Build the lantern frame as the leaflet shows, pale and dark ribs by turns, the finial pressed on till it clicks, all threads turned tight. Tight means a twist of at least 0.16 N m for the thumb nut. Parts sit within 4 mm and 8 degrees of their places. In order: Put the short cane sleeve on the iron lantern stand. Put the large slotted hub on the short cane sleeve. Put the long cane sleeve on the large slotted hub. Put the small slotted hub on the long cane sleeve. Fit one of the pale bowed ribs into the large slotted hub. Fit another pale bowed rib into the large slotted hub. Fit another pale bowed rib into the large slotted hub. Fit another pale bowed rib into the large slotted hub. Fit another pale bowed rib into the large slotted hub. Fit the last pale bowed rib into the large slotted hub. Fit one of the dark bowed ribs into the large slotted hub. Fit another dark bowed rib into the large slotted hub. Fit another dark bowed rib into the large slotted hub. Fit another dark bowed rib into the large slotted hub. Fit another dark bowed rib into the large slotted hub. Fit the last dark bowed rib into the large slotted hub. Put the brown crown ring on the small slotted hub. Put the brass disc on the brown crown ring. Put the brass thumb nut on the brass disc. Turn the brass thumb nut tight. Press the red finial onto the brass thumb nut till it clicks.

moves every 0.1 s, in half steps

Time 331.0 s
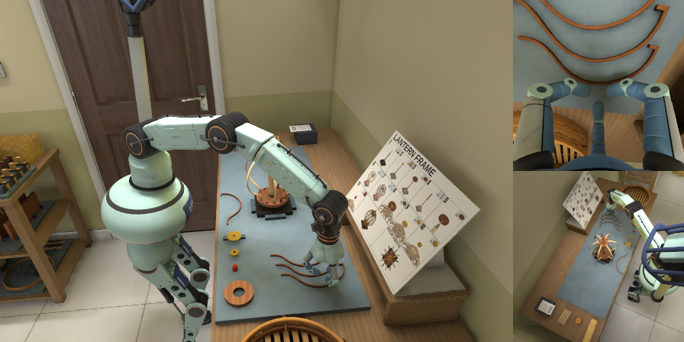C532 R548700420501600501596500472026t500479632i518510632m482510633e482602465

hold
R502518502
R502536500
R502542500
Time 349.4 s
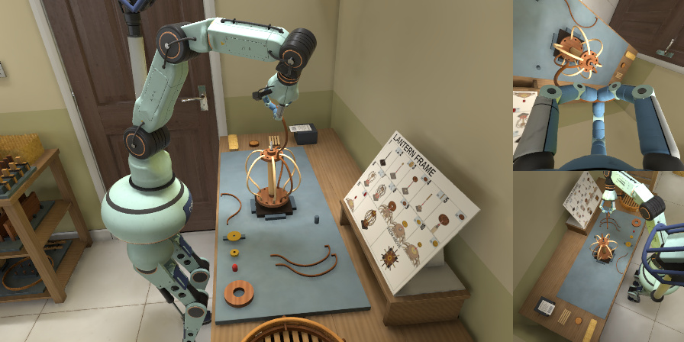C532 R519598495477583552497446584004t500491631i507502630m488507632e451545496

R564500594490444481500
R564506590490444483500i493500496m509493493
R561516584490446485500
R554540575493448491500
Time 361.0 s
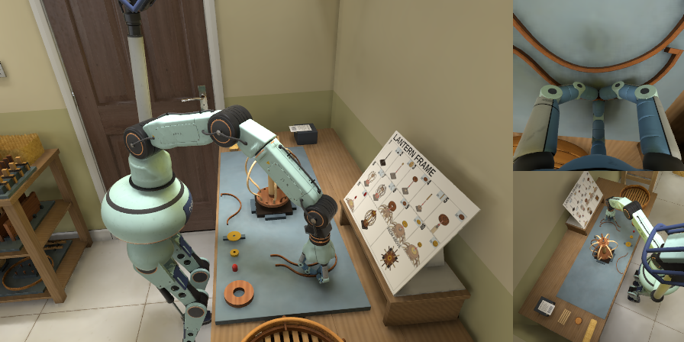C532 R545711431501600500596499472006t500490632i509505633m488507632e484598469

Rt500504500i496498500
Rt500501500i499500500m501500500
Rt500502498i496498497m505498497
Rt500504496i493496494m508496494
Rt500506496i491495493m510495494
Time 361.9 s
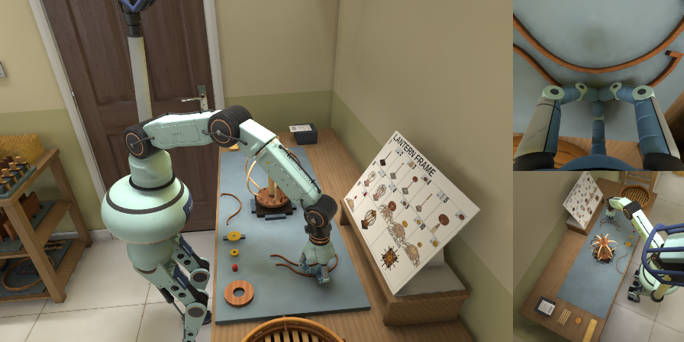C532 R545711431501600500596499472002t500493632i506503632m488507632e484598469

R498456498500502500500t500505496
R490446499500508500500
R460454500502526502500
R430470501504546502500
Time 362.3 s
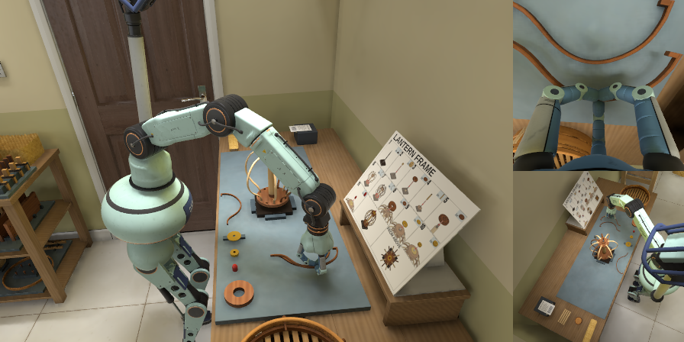C532 R543702431501600500595499467002t500493632i506503632m489507632e480589470

R414482501506558501500
R412488501506562501500
R412490501504562502500
R412490501502562502500
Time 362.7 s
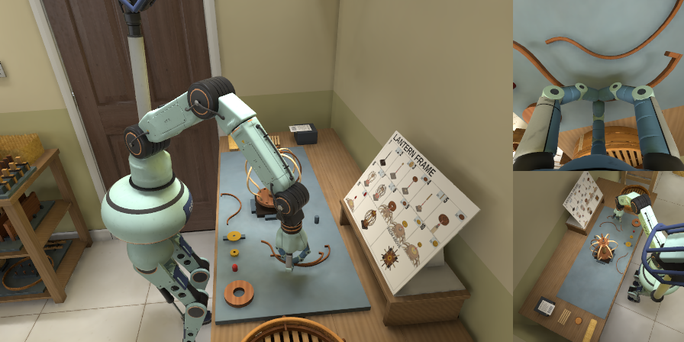C532 R522698431502600504568502427002t500493632i506503632m488507632e472576469

R412492503502562502500
R414492503502562502500
R414492501500562502500
R416492501500562502500
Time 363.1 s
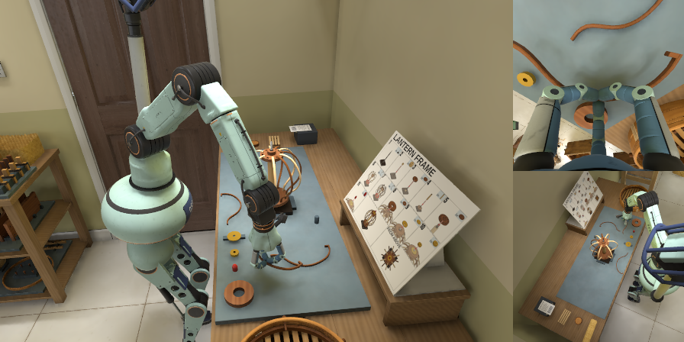C532 R503696431503600503527502404002t500493632i506503632m488507632e463566469

R416492501500562500500
R418494501500562500500
R422500500500562502500
R426508500500562502500
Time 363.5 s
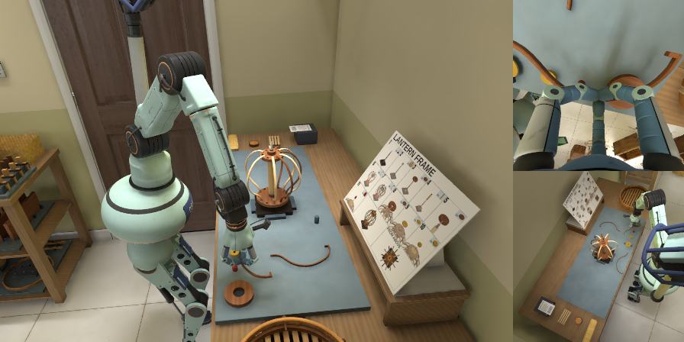C532 R486695431504600502480502402002t500493632i506503632m488507632e454559468

R428518500498560502500
R430528501498562504500
R436536503500560504500
R442542504500556504500
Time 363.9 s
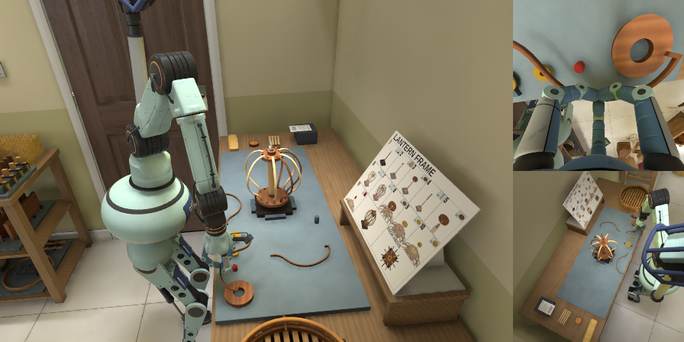C532 R472699431503600499443501418002t500493632i506503632m488507632e450559465

R454538505500544504500
R468530503500532504500
R484518502500518502500
R492508501
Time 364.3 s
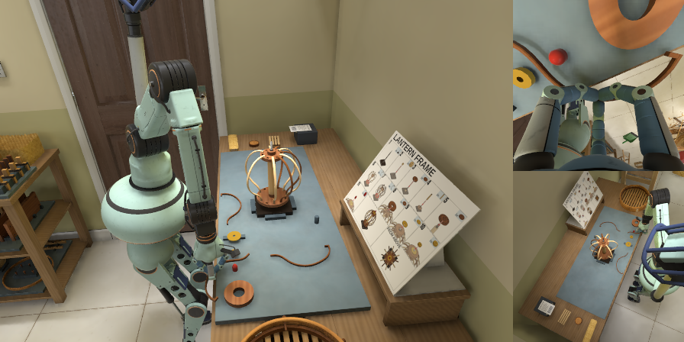C532 R463707431501600499420500440002t500493632i506503632m488507632e450562460

R496504500500502502500
hold
R502500500500500500500
hold
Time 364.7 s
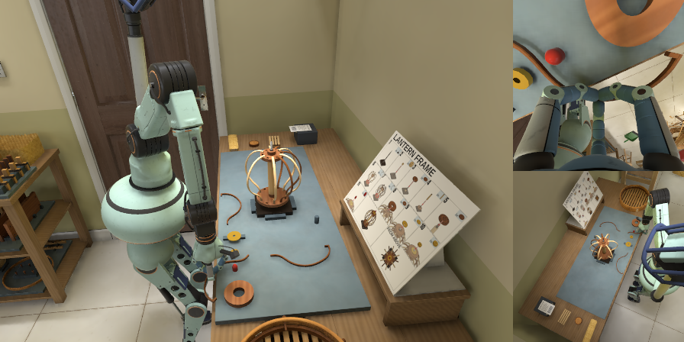C532 R463707431500600500420500441002t500493632i506503632m488507632e450563460

hold
hold
R500506504500496496500
R500512504497494494500
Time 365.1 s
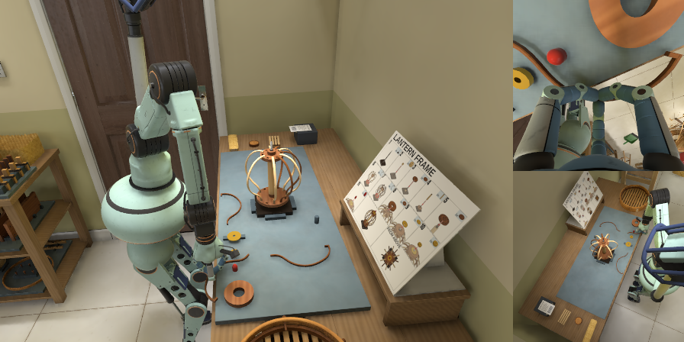C532 R463708432502600499421501439002t500493632i506503632m488507632e450563460

R498516502497496494500
R498518502
hold
R500504500t500504497i494497495m507496496
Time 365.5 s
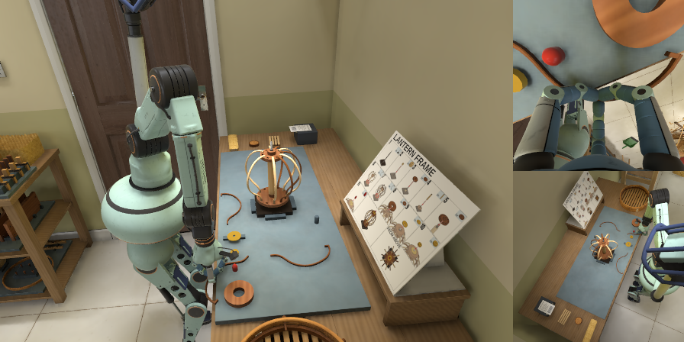C532 R463711432504600498421502438002t500493632i506503632m488507632e451565458

Rt500501499i498499499m502499499
Rt500499500i501501500m499500500
Rt500497500i503502500m497502500
Rt500495500i504503500m496503500
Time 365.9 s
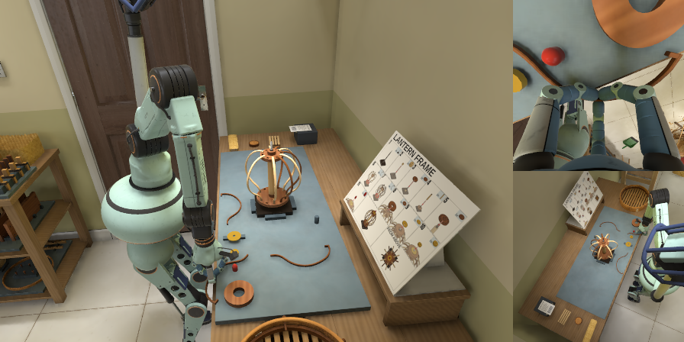C532 R463711432504600498422502438007t500491632i508504632m486508632e451565458

Rt500489501i510506500m490506500
Rt500490500m493504500
Rt500492501m498501500
Rt500495500
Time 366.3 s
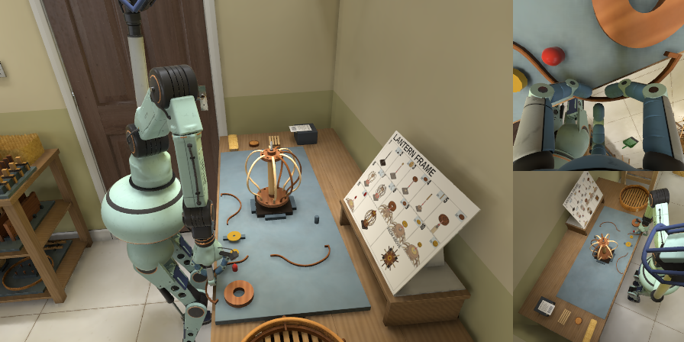C532 R463711432504600498421502438025t500481632i516509632m480512632e451565458

hold
hold
Rt500500501m501499500
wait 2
R500484500t500501500
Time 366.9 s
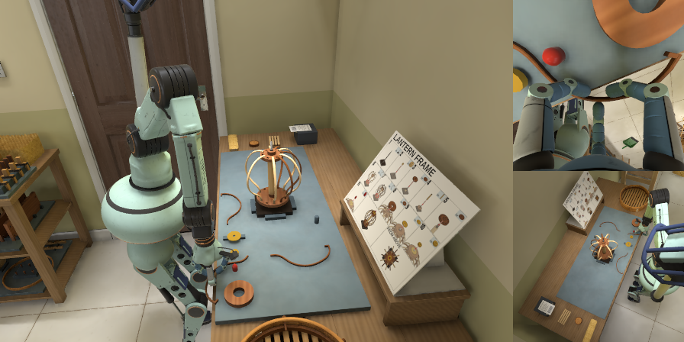C532 R463711432504600498421502438025t500479633i517510632m482510632e451565458

R498468498502498498500
R491464491515490492500
R486470481529482485500
R483478474535478472500
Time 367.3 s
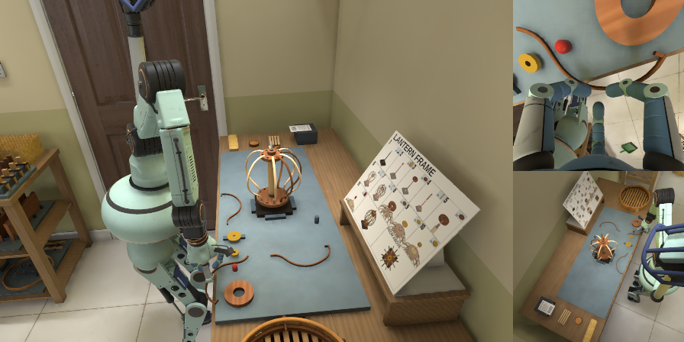C532 R461703430512599513428517432024t500480632i518510632m482510632e445561457

R483486474536478460500
R483490476531480450500
R483492476524484445500
R484494478518488440500
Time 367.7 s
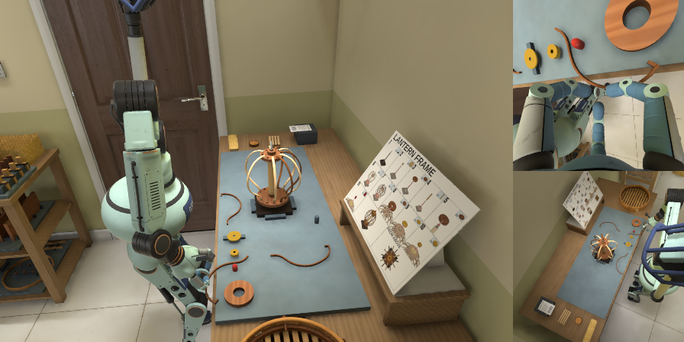C532 R458701425542583536452554431024t500480632i518510632m482510632e431569443

R484496482512492438500
R486496483506496439500
R486496483500500440500
R486496485493504438500
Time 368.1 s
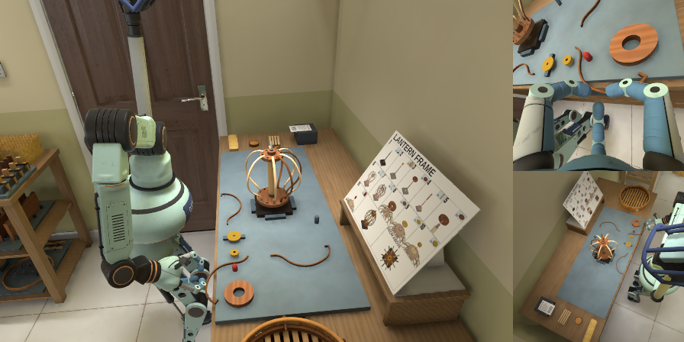C532 R456699422573555540483571432024t500480632i518510632m482510632e417582431

R487498487489508439500
R489498487486510441500
R489498487482512444500
R491498489480516446500
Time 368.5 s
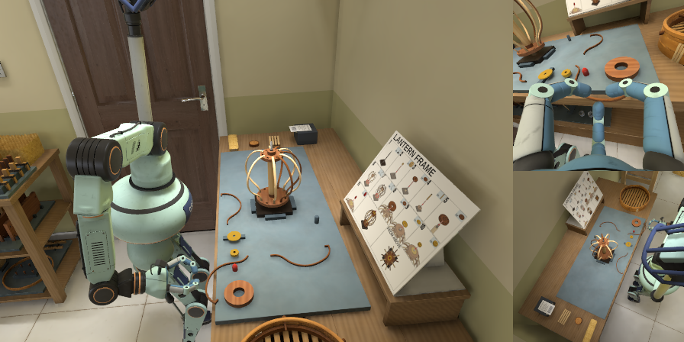C532 R454697418593522529508565424024t500480632i518510632m482510632e406597424

R491500491479518452500
R493500493482516464500
R496500496487512473500
R498500498492508485500
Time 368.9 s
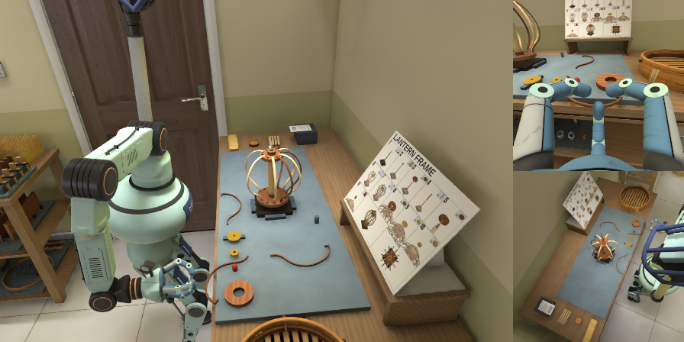C532 R453696417599501517514553416024t500480632i518510632m482510632e400609421

R500500498495504494500
R500500500
hold
hold
R500516500
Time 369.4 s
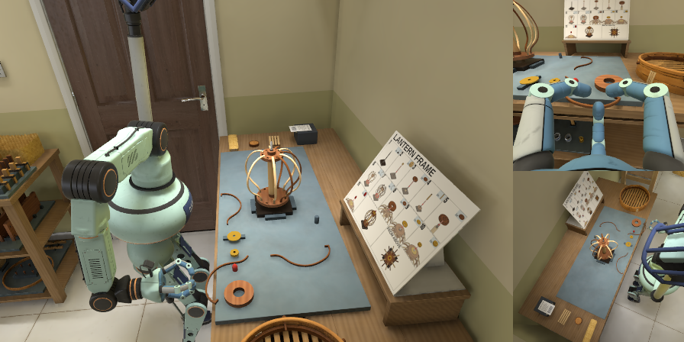C532 R453696417599500516514551415024t500480632i518510632m482510632e400610421

R502536502500500498500
R506550501
R510552501
R521538504
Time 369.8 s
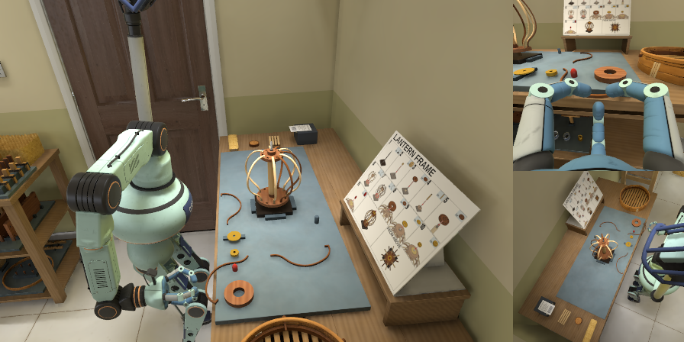C532 R454705417599499516515551415024t500480632i518510632m482510632e401620420

R529522507
R531510507
R527504505
R518500502
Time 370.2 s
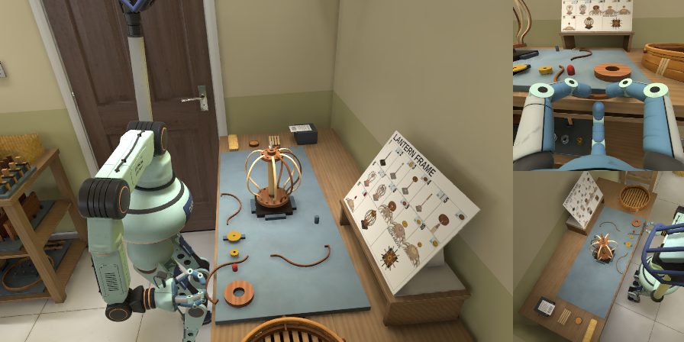C532 R460709418599499516514551415024t500480632i518510632m482510632e406623419

R508500501
hold
R500500500
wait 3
Rt500505500i496498500m504498500
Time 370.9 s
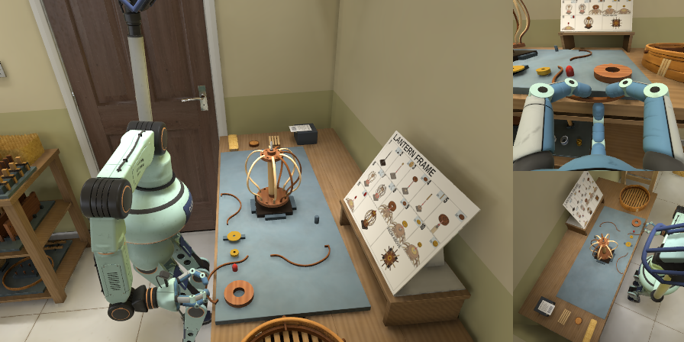C532 R461709418599499516514551415024t500480632i518510632m482510632e407623419

hold
Ri496498500
Rt500504500i496497500m504498500
Rt500504500i496497500m504498500
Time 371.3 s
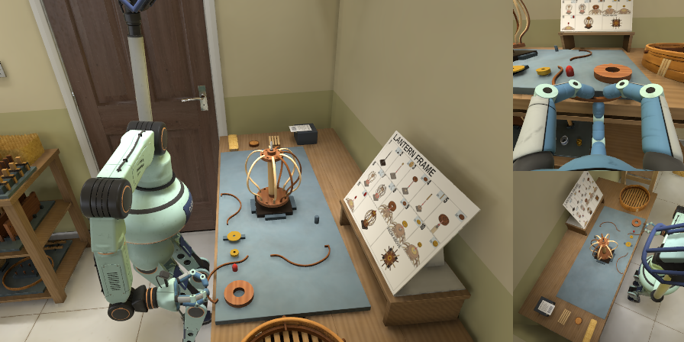C532 R461709418599499516514551415015t500485632i513508633m486508632e407623419

Ri496497500m504498500
Rt500499500i495498500m499500500
Ri495498500
Ri495498500
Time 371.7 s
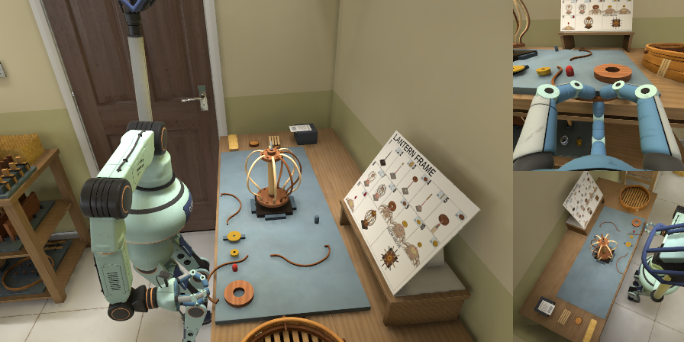C532 R461709418599499516514551415011t500487633i510505633m487508633e407623419

Rt500501500i498500499m502499499
Rt500503499i497499497m505498498
hold
hold
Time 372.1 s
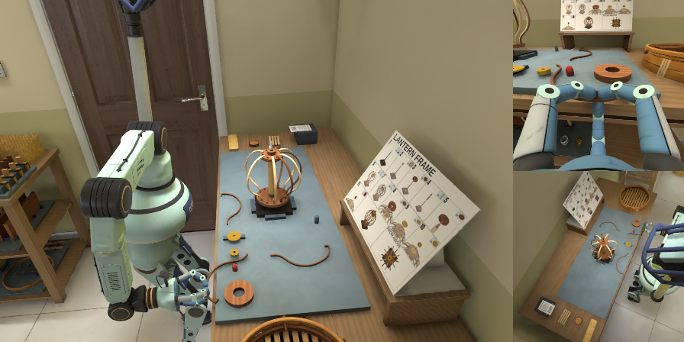C532 R461709418599499516514551415008t500488632i508503632m487507633e407623419

Rm504498498
hold
hold
Rt500503498i495499497m506497496
Rt500505497i492497495m509495494
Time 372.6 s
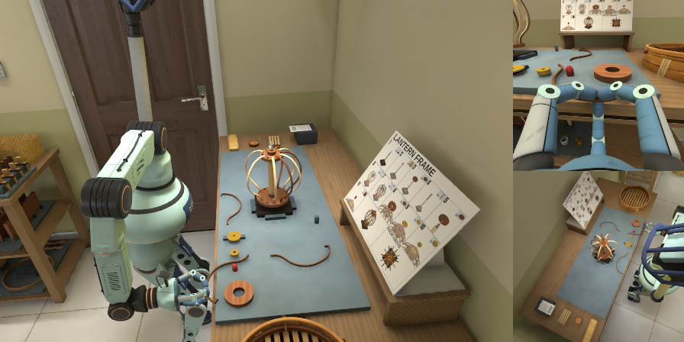C532 R461709418599499516514551415007t500489631i508503632m487507632e407623419

Ri491497494m510495494
Rt500505498m510495494
hold
hold
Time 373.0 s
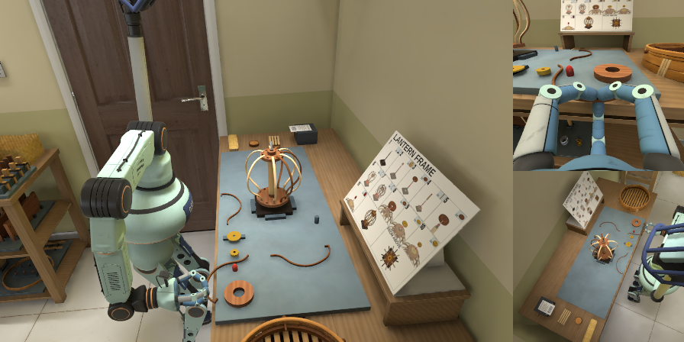C532 R461709418599499516514551415005t500490631i507502631m488507632e407623419

R502488500t500504497
R504474500
R512458503498498500500
R521444508
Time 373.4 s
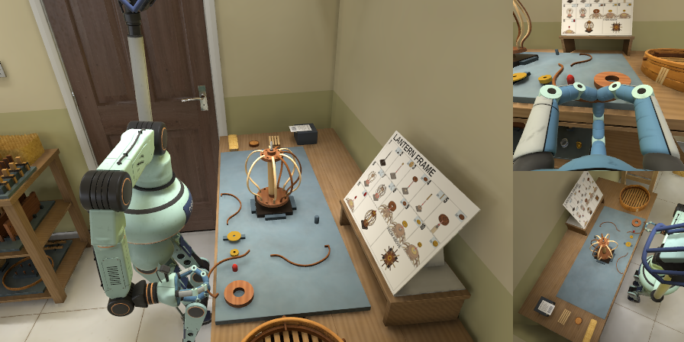C532 R463703418599500516514550415004t500491631i507502631m488507632e408617420

R529436529492492505500
R532434551483484508500m510494493
R533434567475478509500
R534434573471474507500
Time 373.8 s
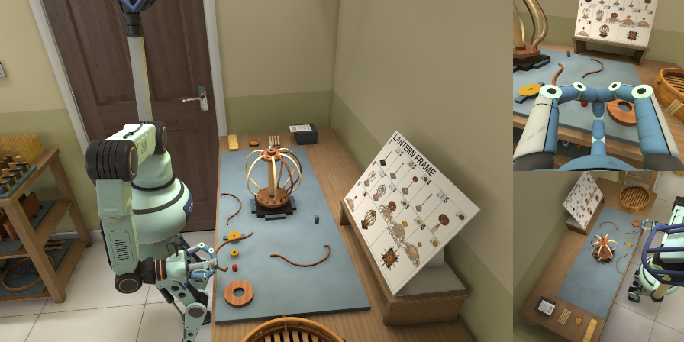C532 R470688430596509527522539411004t500491631i507502631m488507632e416598424

R536436573464470506500
R538436572460466504500t500503498i492500496
R540438574458462502500
R540444576456460501500
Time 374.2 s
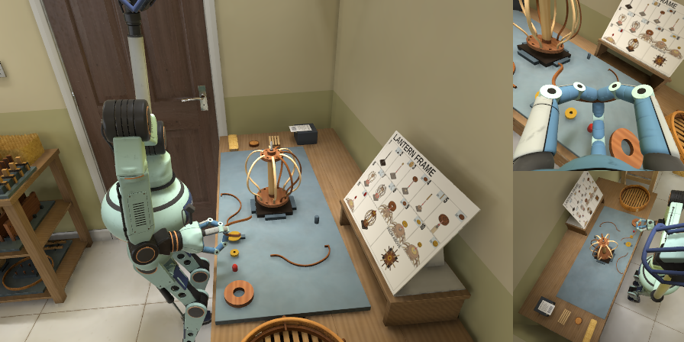C532 R478675447586522545544513411004t500491631i507502631m488507632e426578435

R540448578454458499500
R536452579455458497500
R534458577457456492500
R534462573457456491500
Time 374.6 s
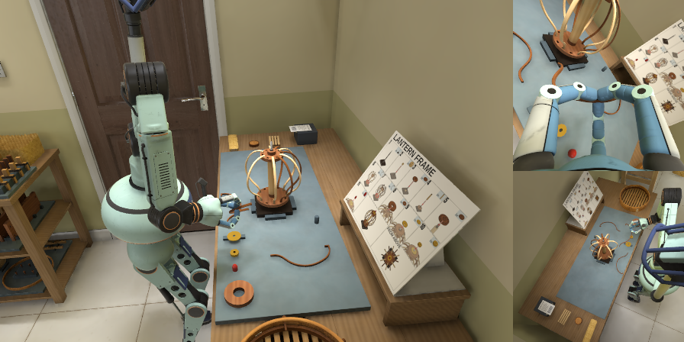C532 R485665464570538560569483430004t500491631i506502631m488507632e436561453

R536464571459456488500
R535464569458456486500
R535466565460456484500
R535466563462454484500
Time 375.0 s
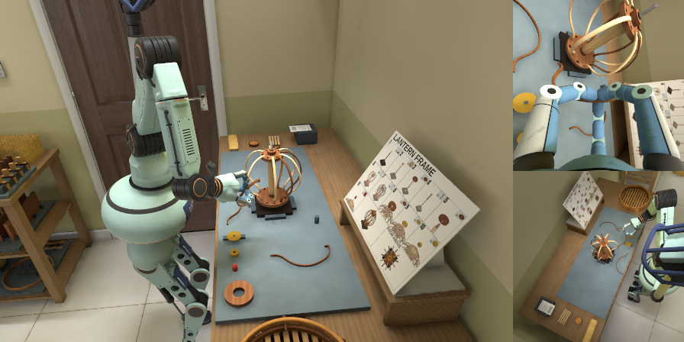C532 R492658479554551567584457466004t500491631i506502631m488507632e441550471

R535466563462454482500
R533466563464456480500
R531468563465456478500i491501496
R530470559467458477500
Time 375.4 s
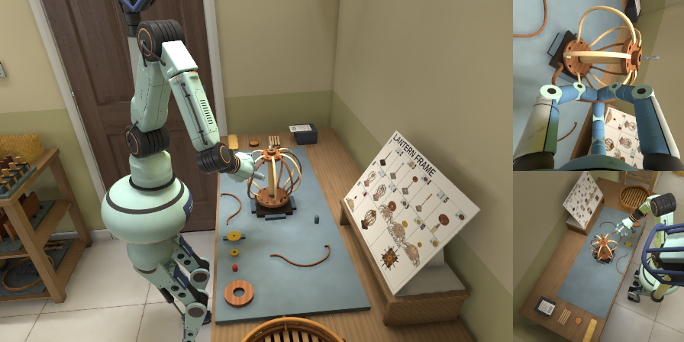C532 R499651493540563567580440508004t500491631i506502631m487507632e440542488

R525476546476466480500
R517482530484478486500
R510490517491488493500
R503496508496494496500
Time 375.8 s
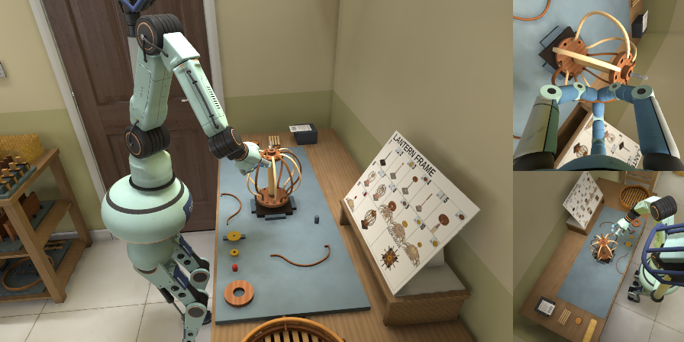C532 R502648499535567566572436527004t500491631i506502631m487507632e438539495

hold
hold
hold
R505508512498502498500
R510516523496502496500
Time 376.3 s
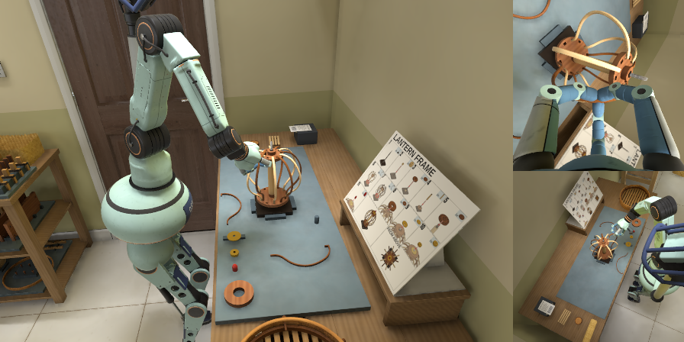C532 R503649500536567565571435527004t500491631i506502631m487507632e438539496

R510520523496502496500
R508520515
R505514508498502498500
R502506504
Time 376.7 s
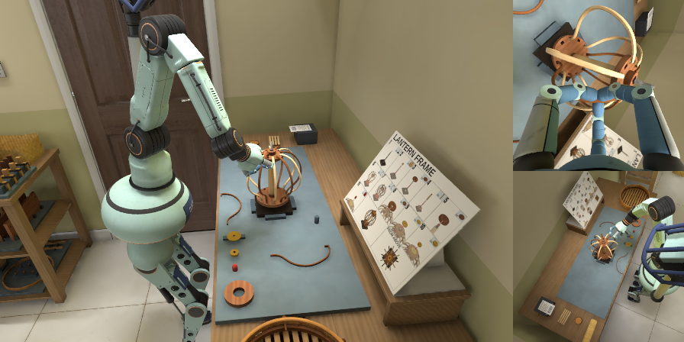C532 R505653504538568563570434528004t500491631i506502631m487507632e440540497

Ri492501496m511494492
hold
hold
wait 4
R500502500
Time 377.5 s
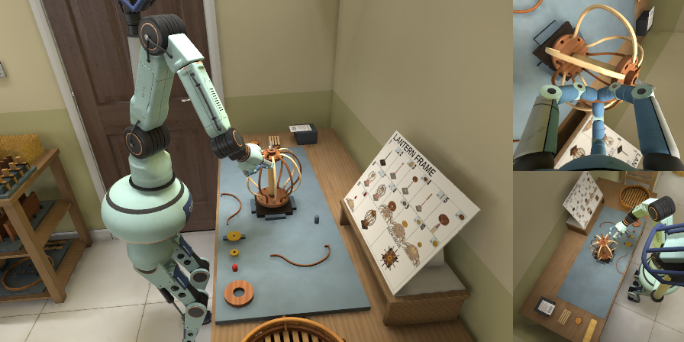C532 R505653504538568563570434528004t500491631i506502631m487507632e440540497

R500504500
R500504500
R500504500
R500506500
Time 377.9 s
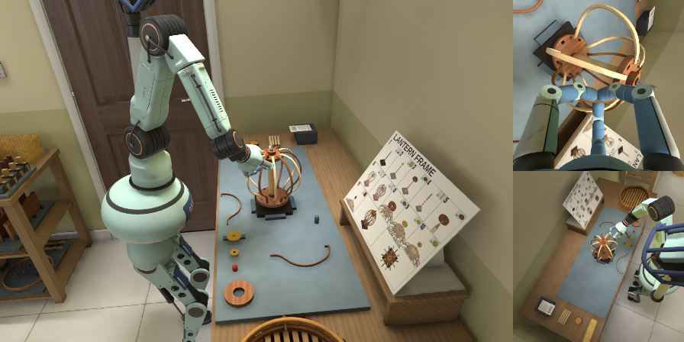C532 R505654504538568563570434528004t500491631i506502631m487507632e440540496

R500506500
R500504500
R500502500
R500502500t500502499i492502497m512494492
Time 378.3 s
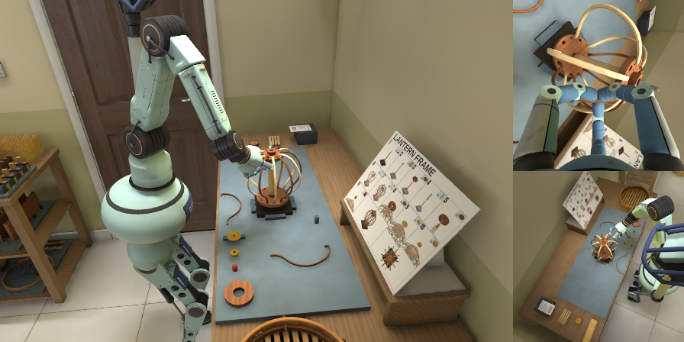C532 R505655504538568563570434528004t500491631i506502631m487507632e441541496

hold
hold
Rt500504497i493497495m510495494
hold
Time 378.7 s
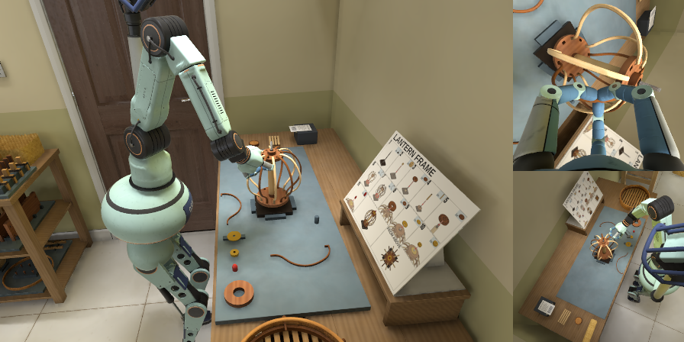C532 R505655504538568563570434528004t500490631i506502631m487507633e441541496

hold
R500502500
R500504500
R500506500
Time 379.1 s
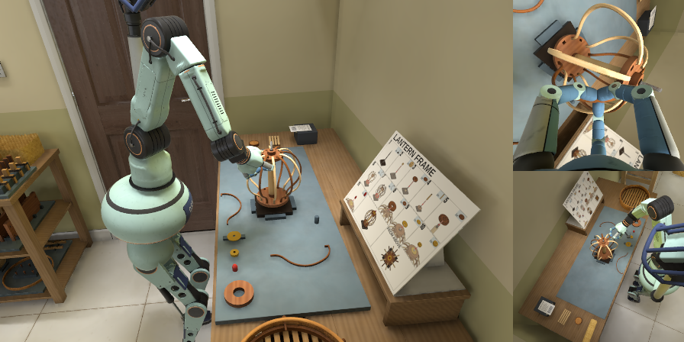C532 R505655504538568563570434528004t500490631i506501631m488507633e442541496

R500506500500498502500t500503498i494499496m508496495
Rt500501500i498500499m503498499
Rt500499500i501500500m499500500
Rt500497500i503502500m497502500
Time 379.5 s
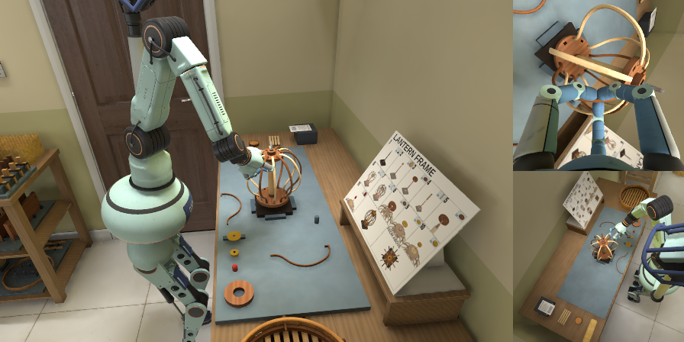C532 R505656504537568563570435529007t500489632i508502631m486508633e442541495

Rt500495499i504503499m496502499
Rt500491501i510508501m494504499
Rm496503499
Rt500496501i506505502m500501500
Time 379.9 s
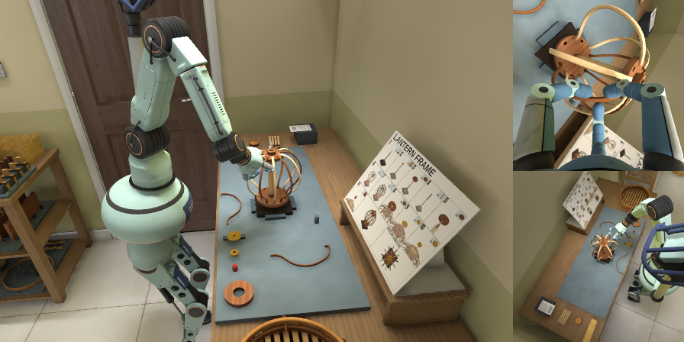C532 R505656504537568563570435529023t500481632i516508632m481511632e442541495

hold
hold
R493488489m501499500
R488474477500500498500
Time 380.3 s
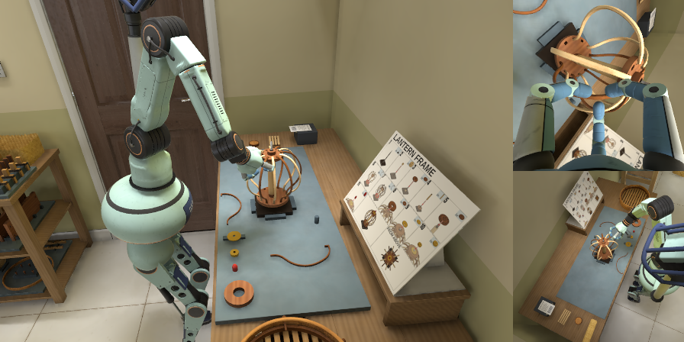C532 R504654502537568563570435529023t500481632i517509633m483510632e442541495

R485460471
R487452473
R492452483
R497460494
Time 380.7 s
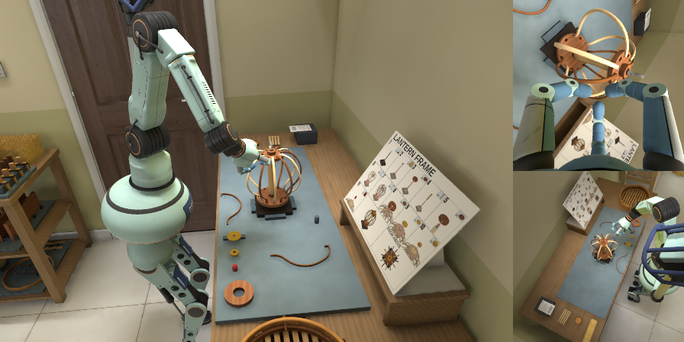C532 R502644498538568563570434529023t500481632i517509633m483510632e435538498

R500474500
R500488500
hold
hold
hold
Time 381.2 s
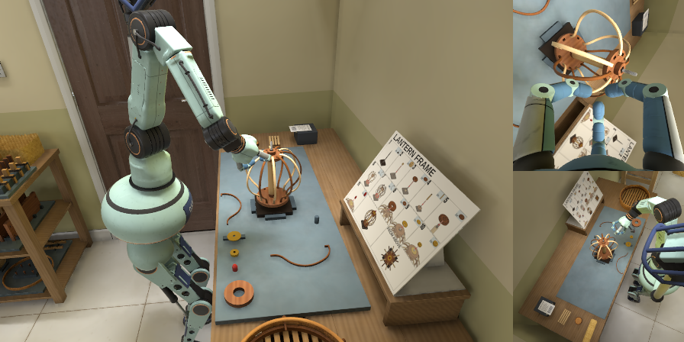C532 R501642498538568563570434529023t500481632i517509633m483510632e433537499

B499499500
B497496500
B495491500
B493485500
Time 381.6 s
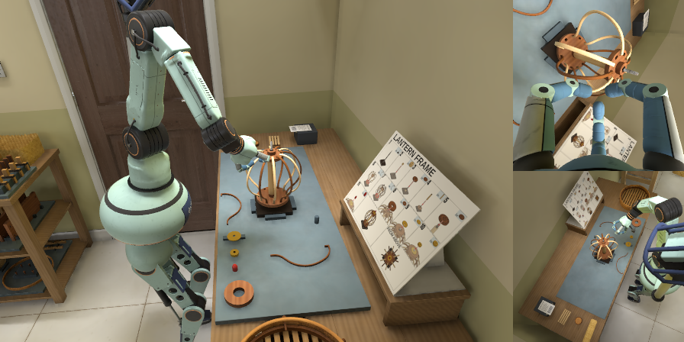C532 R500642495538568563570434529023t500481632i517509633m483510632e432537498

B490480500
B488477500
B486473500
B484470500
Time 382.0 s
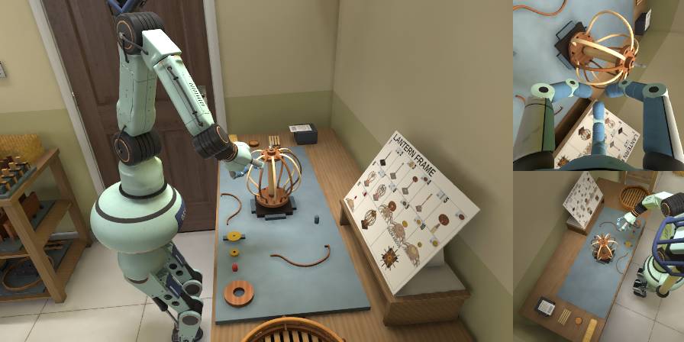C532 R496642486538568563570434529023t500481632i517509633m483510632e427537487

B483467499
B482465499
B481464500
B480463500
